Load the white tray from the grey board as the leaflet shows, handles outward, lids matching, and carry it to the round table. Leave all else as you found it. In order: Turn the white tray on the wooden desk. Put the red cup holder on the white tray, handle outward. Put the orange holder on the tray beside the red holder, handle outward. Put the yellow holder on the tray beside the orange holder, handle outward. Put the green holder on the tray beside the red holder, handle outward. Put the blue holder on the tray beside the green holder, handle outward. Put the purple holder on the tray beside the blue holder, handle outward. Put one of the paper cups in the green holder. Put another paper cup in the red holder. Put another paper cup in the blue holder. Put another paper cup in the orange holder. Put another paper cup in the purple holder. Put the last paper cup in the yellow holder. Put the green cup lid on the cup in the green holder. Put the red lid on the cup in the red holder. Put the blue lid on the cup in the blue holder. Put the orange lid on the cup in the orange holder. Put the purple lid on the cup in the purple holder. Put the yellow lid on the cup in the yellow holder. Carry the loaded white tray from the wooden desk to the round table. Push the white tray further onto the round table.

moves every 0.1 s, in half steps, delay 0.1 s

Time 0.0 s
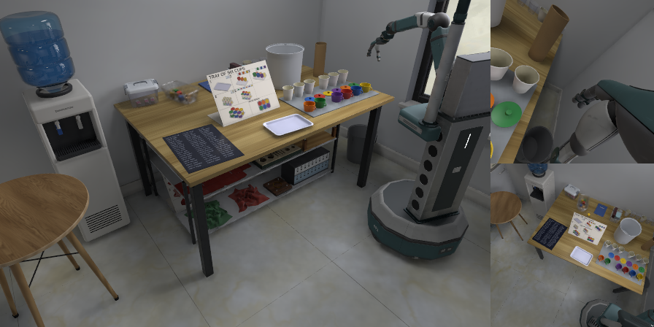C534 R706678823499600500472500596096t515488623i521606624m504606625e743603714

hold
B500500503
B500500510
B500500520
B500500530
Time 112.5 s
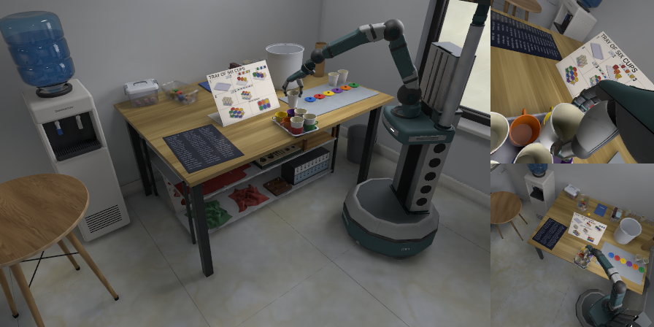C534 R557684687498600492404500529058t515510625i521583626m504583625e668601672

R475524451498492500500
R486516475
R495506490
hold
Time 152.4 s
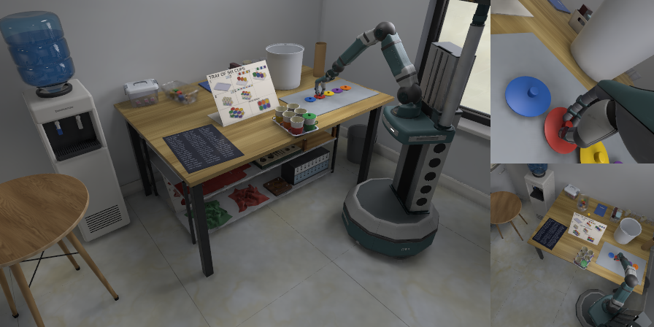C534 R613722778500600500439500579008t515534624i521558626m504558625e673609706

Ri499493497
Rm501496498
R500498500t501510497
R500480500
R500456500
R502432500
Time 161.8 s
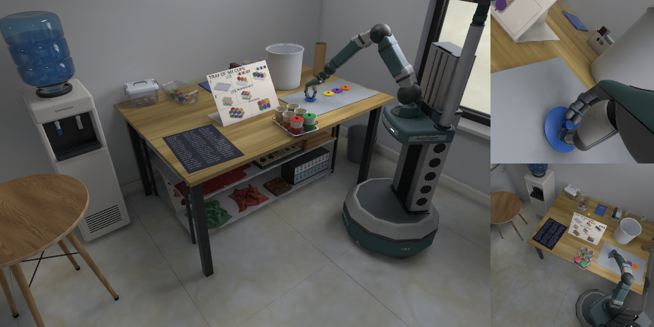C534 R597722767500600500429500570017t515531624i521564625m504563626e667611702

Rt500505500i500494500m500494500
Ri500494500m500494500
Rt500499500i500495500m500498500
Rt500503499i500498499m500499499
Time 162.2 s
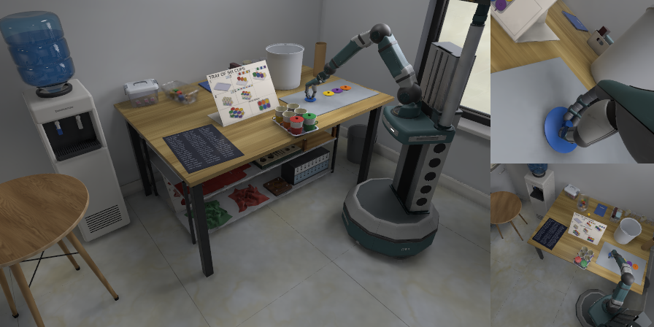C534 R597722767500600500429500570010t515534625i521559626m504558626e667611702

Rt500508497i500497498m500499498
Rt501513496i500495497m500498498
Rm500497499
hold
Rt501510497m500496499
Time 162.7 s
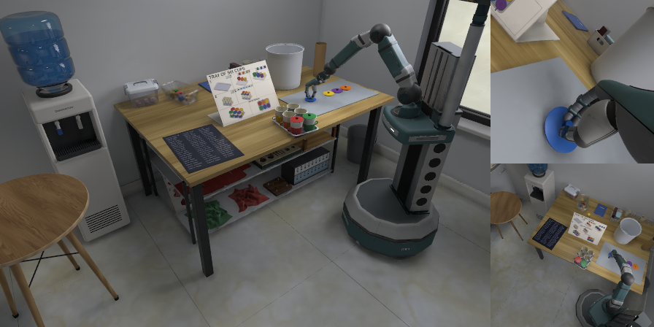C534 R597722767500600500429500570008t515535624i521558625m504558625e667611702

R500490500i499494498
R500470500
R500444500
R500422500
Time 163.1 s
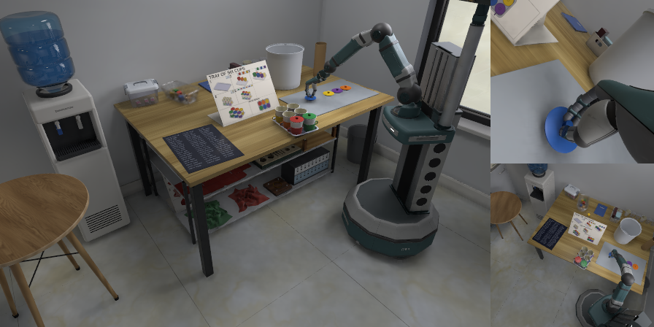C534 R597716767500600500429500570008t515535624i521558625m504558625e669608700

R498408496
R498400492
R488414467500494500500
R475446425500486500500
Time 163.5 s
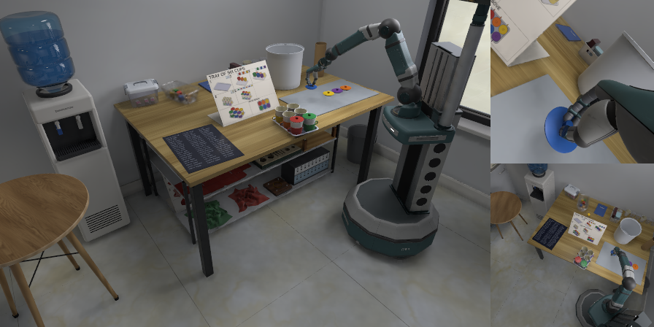C534 R596698765500600500429500570008t515535624i521558625m504558625e674604695

R465476394500480500500
R461492382500476500500
R458498378500474498500
R456500375498474500500
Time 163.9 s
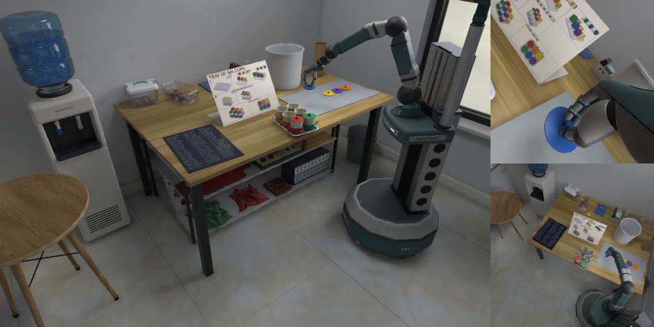C534 R589693743500600501418499558008t515535624i521558625m504558625e678599685

R456502373498474500500
R456502373498474500500
R456500373498474500500
R458502372498474500500
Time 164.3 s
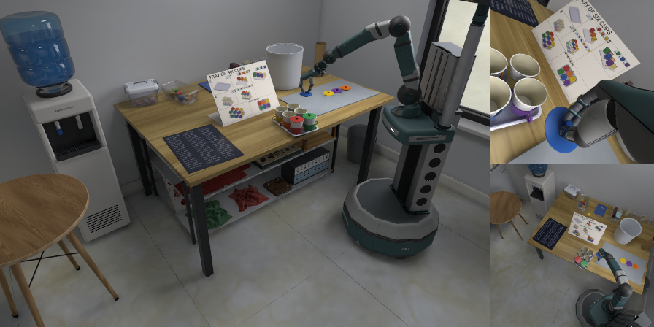C534 R581693717500600500409500541008t515535624i521558625m504558625e679597677

R460502380498474500500
R463502394500478500500
R471506416498482500500
R480512439498488500500
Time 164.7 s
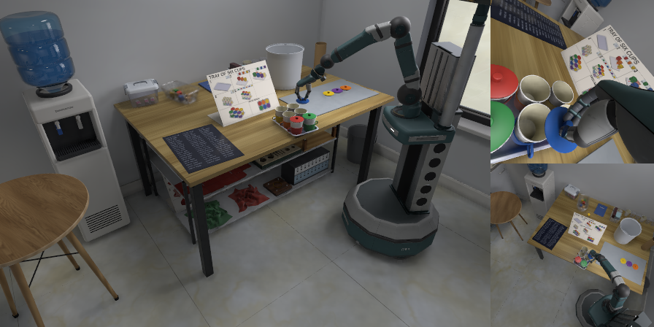C534 R573693693500600500403500523008t515535624i521558625m504558625e676597672

R488512461
R493508480500496500500
hold
R500500498500500502500
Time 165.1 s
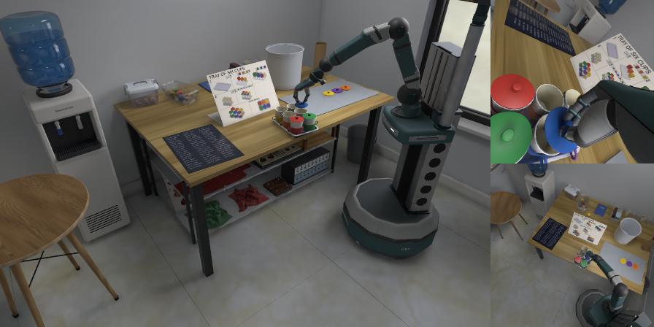C534 R571695688501600500402501519008t515535624i521558625m504558625e675598671

hold
hold
R500514500
R500530498
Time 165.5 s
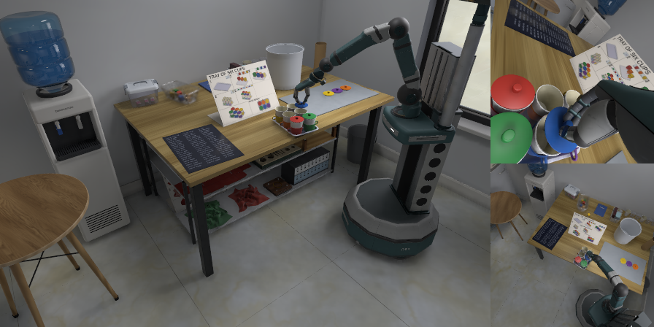C534 R571695688500600500402500520008t515535624i521558625m504558625e675598671

R500534498
R500530500
R502524500
R502518500t500507498i500496499
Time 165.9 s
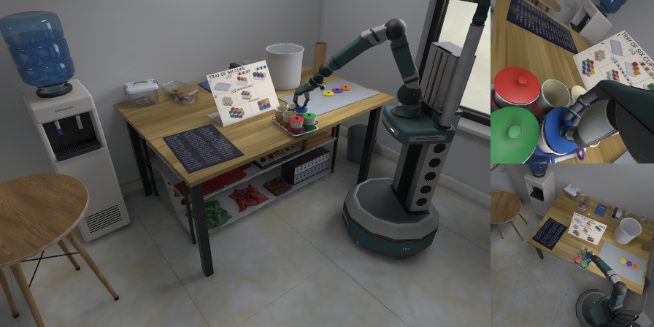C534 R571702688500600500402500520008t515535624i521558625m504558625e671599672

R500510500t500502500i500499500m500499500
Rt500499500i500501500m500501500
Rt500497500i500503500m500503500
Rt500495500i500505500m500506500
Rt500491500i500509500m500511500
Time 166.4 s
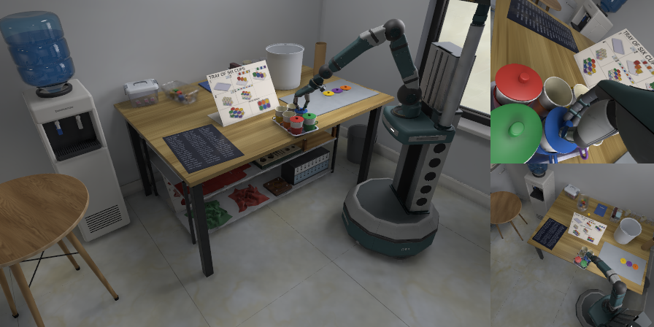C534 R571704688500600500402500520012t515533624i521560625m504559625e670600672

Rt500490500i500507500m500508500
Rt500491500i500504500
Rt500493500
hold
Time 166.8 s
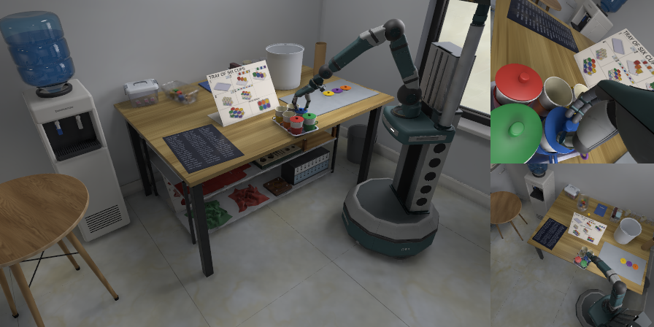C534 R571704688500600500402500520028t515525624i521568625m504568625e670600672

hold
Rt500503500i500499500m500499500
Rt500508499i500497499m500498499
Rt501512498i500494499m500497499
Rt501511498m500497499
